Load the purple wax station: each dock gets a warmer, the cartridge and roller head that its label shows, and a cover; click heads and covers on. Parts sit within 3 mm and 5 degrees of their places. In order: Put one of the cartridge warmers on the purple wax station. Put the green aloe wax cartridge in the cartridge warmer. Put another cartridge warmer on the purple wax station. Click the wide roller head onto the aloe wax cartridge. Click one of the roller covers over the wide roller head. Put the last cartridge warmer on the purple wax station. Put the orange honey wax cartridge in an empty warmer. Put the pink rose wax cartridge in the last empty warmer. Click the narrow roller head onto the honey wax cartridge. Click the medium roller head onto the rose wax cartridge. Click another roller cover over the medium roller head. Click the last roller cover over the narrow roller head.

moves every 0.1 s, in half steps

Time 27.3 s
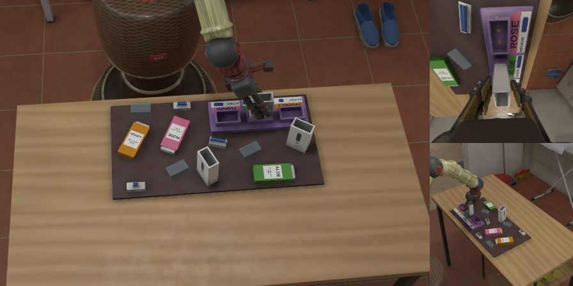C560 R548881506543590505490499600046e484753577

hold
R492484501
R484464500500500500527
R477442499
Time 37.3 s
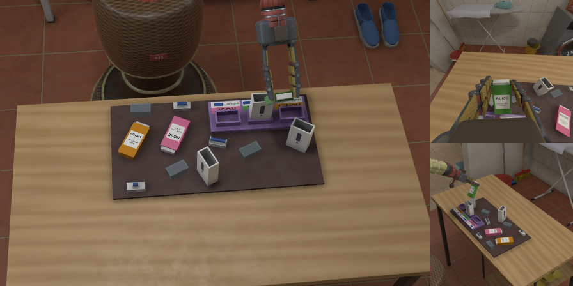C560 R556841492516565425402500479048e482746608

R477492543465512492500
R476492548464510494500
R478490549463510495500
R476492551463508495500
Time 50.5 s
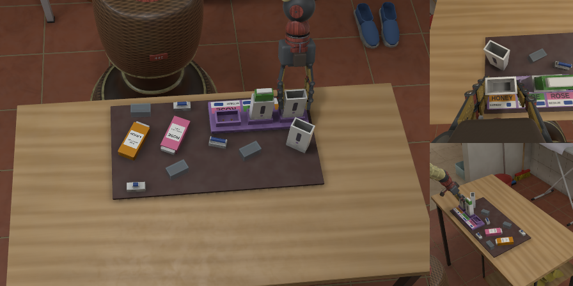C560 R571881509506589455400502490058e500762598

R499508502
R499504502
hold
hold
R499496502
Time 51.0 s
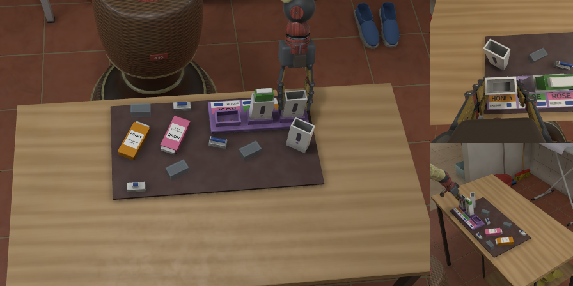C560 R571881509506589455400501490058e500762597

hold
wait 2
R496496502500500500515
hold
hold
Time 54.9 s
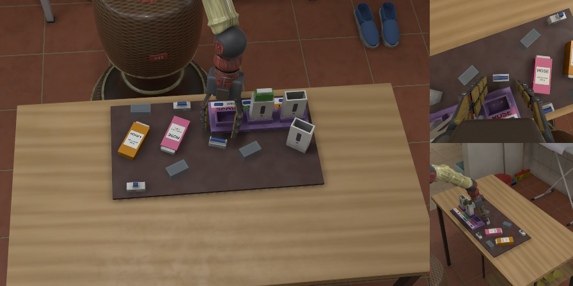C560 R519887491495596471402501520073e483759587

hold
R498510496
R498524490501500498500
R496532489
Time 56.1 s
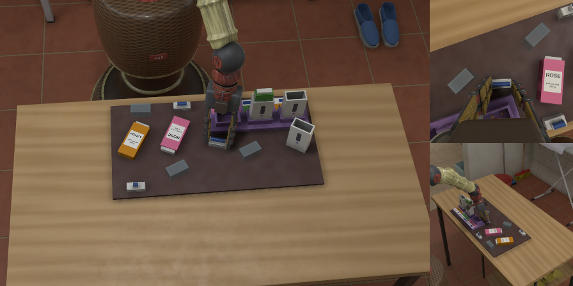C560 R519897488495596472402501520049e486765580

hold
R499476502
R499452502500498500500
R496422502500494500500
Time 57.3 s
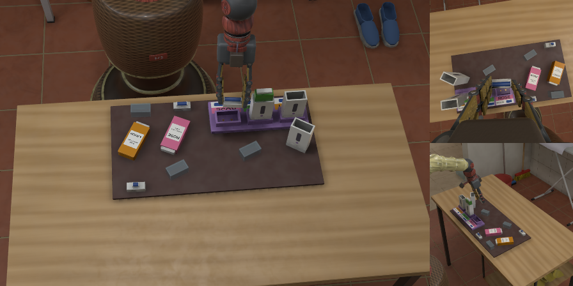C560 R528852494501596470400501500048e479749599

R579478555500486500500
R581490556501488498500
R575496554501490498500
R552508538501494498500
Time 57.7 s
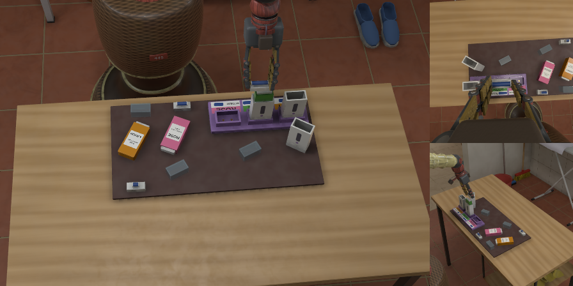C560 R545851506503596471400500492048e482748603

R526518522501496498500
R508520509
R500512503
R499504502
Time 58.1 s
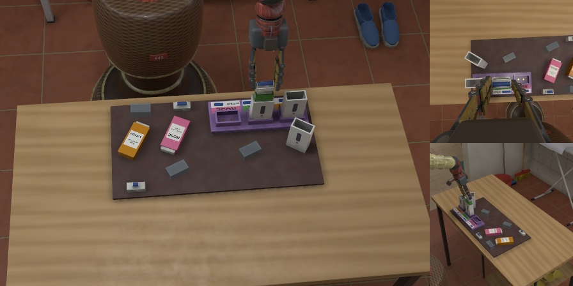C560 R548855507504596471400501491048e484749603

hold
hold
hold
R497498503
R497502503
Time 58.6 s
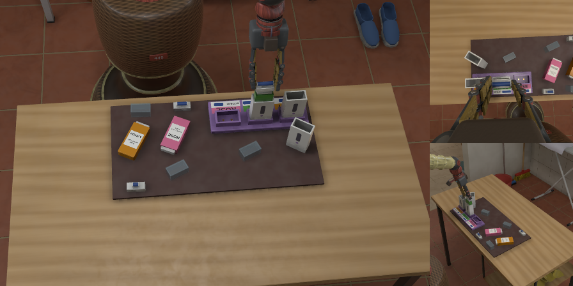C560 R548856508504596471400501491048e484749603

R500506503
R500508503
R500506503
R497506503500500500500
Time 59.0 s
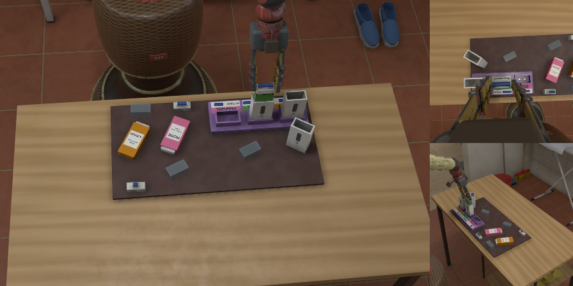C560 R548858508504596471400501490048e485750602

R496506502
R496508502
R496508502
R496510502
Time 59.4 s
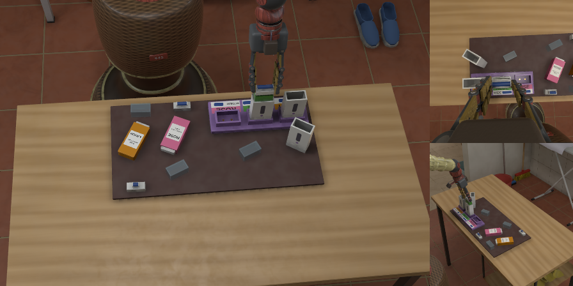C560 R548860508504596471400501490048e485750602

R496510505
R496512505
R495512503
R495514503
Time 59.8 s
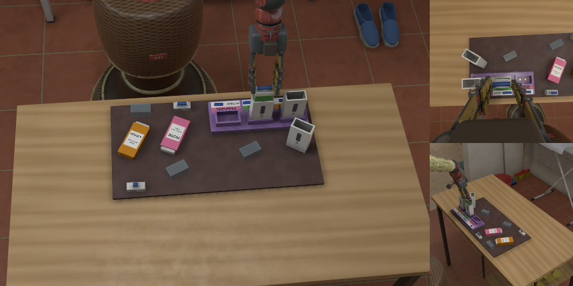C560 R548861508504595471400501490048e485750601

R495518506
R495522506
R493528505
R493532505
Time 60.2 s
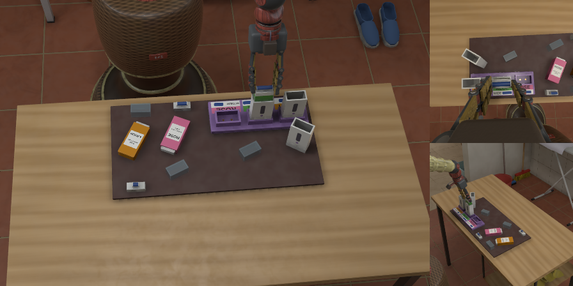C560 R548861508504595470400501490048e485750601

R499498502500500500500
R497498500502500501500
R497498500
hold
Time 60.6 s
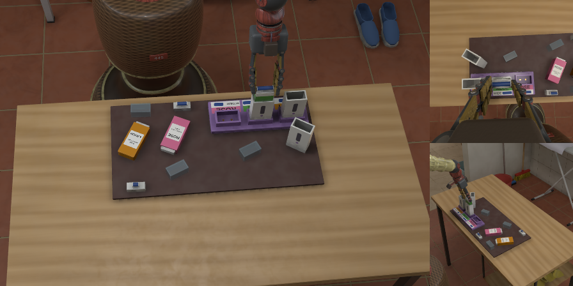C560 R548861508504596471400501490048e485750601

hold
hold
hold
R496498502503500500515
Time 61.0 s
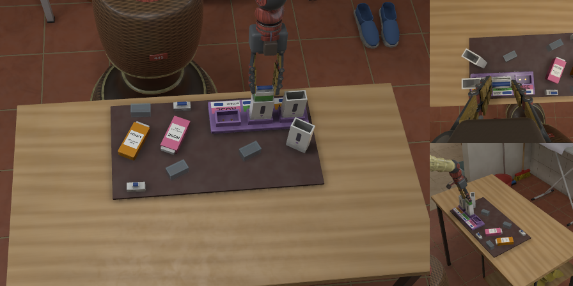C560 R548861508504595470400501491048e485750602

hold
hold
hold
hold
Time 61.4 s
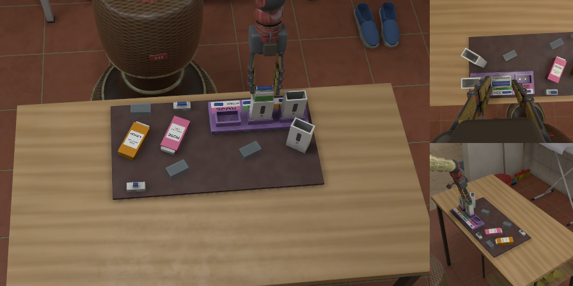C560 R548861508504596472400501490055e485750601

R499496502
hold
hold
R497492503
R498476506
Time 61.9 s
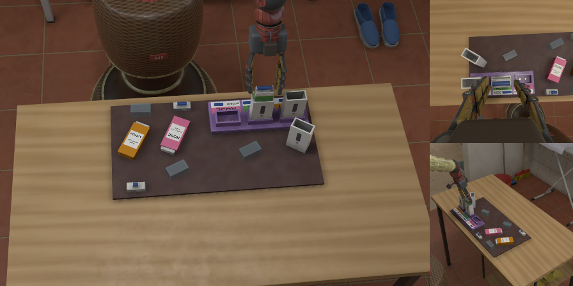C560 R548861508504596472400501491063e485750601

R496454507500500500517
R491440498500496500500
R485442480500492500500
R476470447502488501500
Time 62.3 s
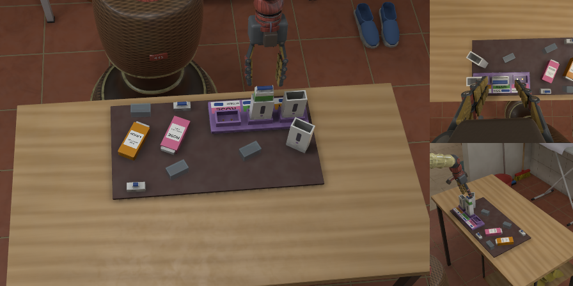C560 R547852508504596472401501488066e482748604

R469500418503482500500
R467526408503478500500
R467536414500476500500
R476548438500476500500
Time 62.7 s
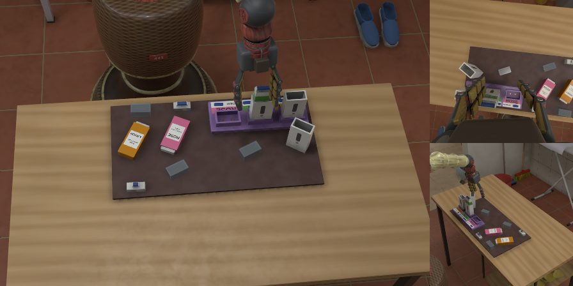C560 R541854488509596475404501472080e484752591

R484556463500480500500
R490564484497482500500
R495568496497482500500
R496572502500484500500
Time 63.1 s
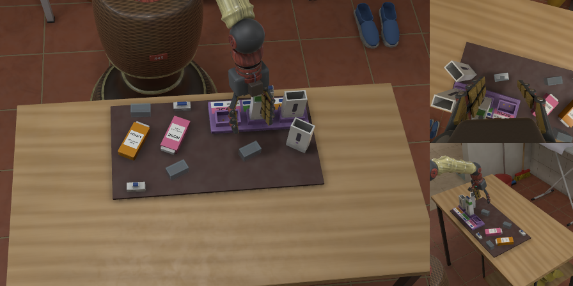C560 R539866483511596476408501460080e486757583

R497572503500486500500
R497566503500488500500
R497556503500492500500
R497538503
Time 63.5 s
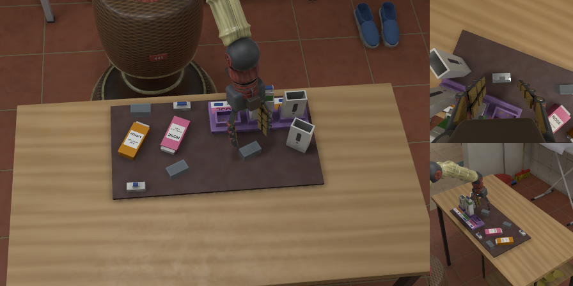C560 R539883483513597478413501451080e488762578

R497518503
R499504502
hold
R499496502
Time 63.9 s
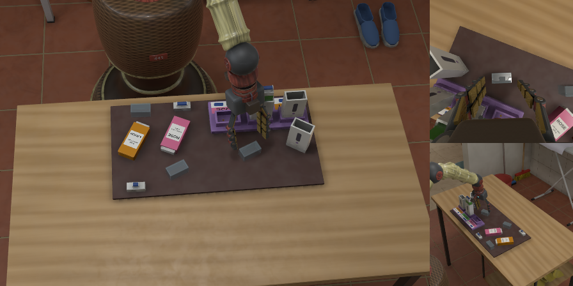C560 R539886483513597478413501451080e488763577

hold
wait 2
R500510497498500499500
R502522491
R503530490498500499500
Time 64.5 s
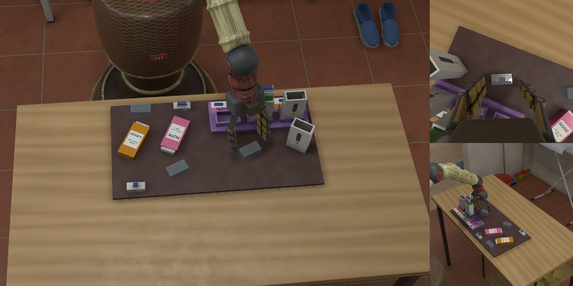C560 R539889482514596478413501451080e489765575

R503528490498500499467
R502526494
R501520496
R500510500
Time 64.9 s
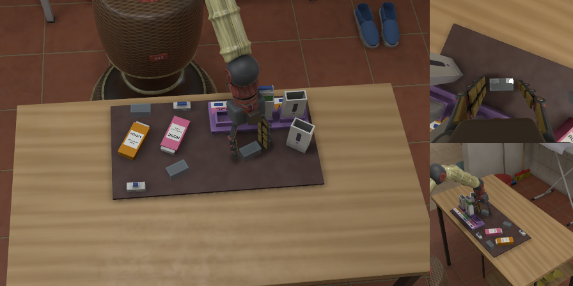C560 R540896480514596477413501451080e491768572

hold
hold
hold
hold
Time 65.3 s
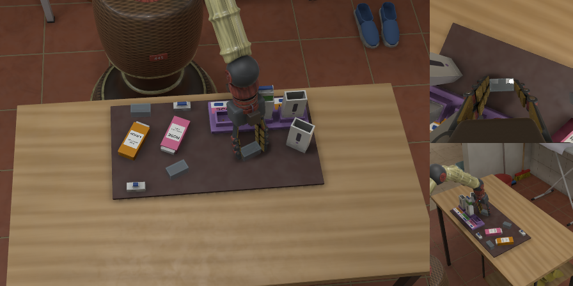C560 R540896480514596477413501451056e491768572

hold
hold
hold
R497474500
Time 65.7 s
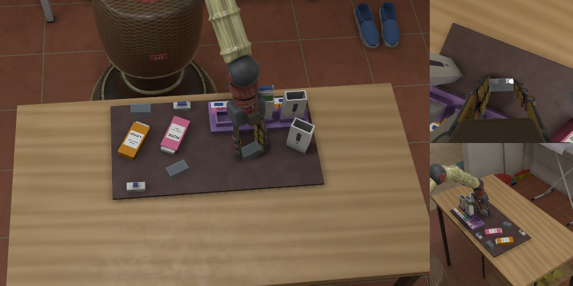C560 R540896480514596477413501451055e491768572

R497446500500504500500
R497414500500510500500
R497396503500514500500
R496388502500518500500
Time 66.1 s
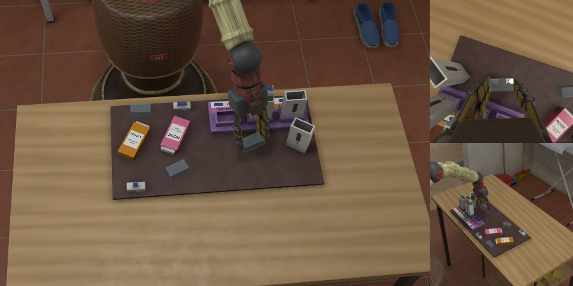C560 R540880480513596476410501456055e488762578

R497388503500522500500
R501390511502524501500
R505396525502524501500
R512414551500524500500
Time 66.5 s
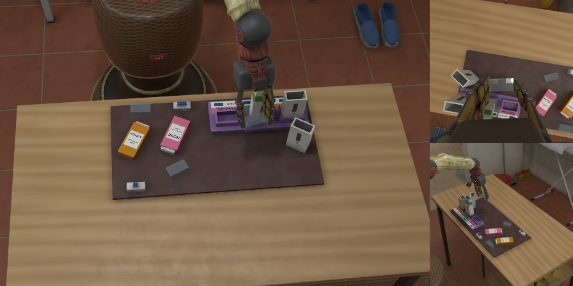C560 R541860481509596474405501470055e486754586

R520436579500522500500
R526458597500520500500
R526478597502518501500
R519500575502512501500
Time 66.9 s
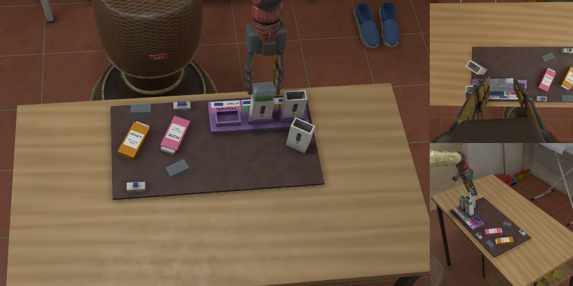C560 R546848501504596472401501487055e484748600

R512516546503506500500
R503520521
R499514507
hold
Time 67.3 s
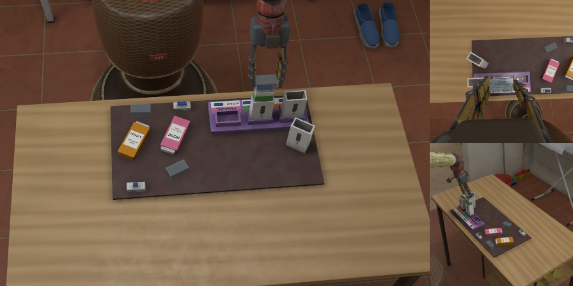C560 R548852507503596473400501490055e484748602

hold
hold
hold
R497498500
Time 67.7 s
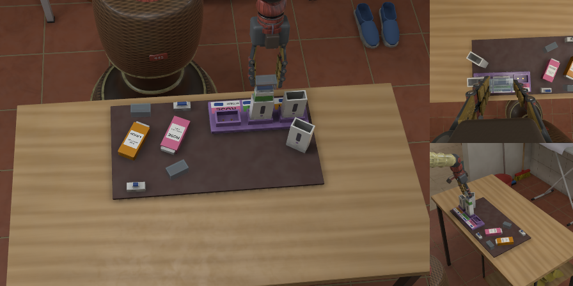C560 R548852507504596473401501490055e484748602

R497502500
R499506502
R499508502
R499508502
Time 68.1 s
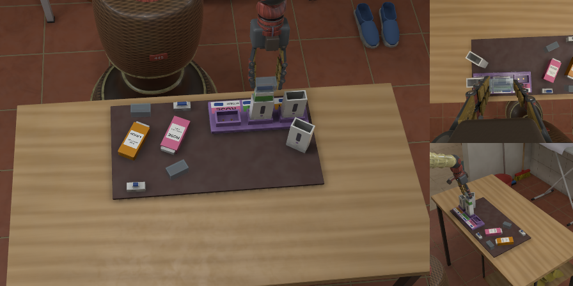C560 R548854507503596473401501490055e484748602

R497506503
R497506503
R497506503
R499508502
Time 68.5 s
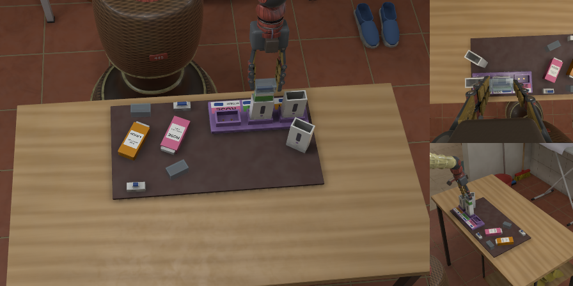C560 R548856507503596473401501490055e485749601

R499508502
R497508500
R496508502
R496508502
